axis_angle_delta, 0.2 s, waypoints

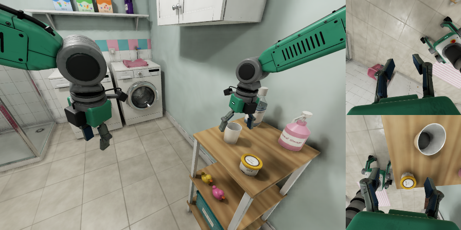R 518 -310 243, 1 0 -100, 0 -100 0, 98. L 448 153 302, 12 19 -97, -53 -82 -23, 45. Base. Head -8 31. Camera 133 -14 559, 85 -12 -52, -14 -99 0

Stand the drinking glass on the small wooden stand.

right position: -3.7 2.3 1.1; rotation: 0.19 0.98 0.10 0.4
left position: 0.0 0.0 0.0; rotation: 0.24 -0.96 -0.14 0.1
base: 0.0 0.0 0.0
